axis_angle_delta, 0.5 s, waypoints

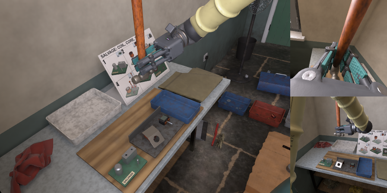R 642 107 392, -16 96 -24, 99 16 0, 17. Camera 100 297 718, 74 -26 -62, -39 -92 -8

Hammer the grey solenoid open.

position: 0.0 0.0 -11.3; rotation: 0.26 0.15 0.95 0.9; gripper: 3.3
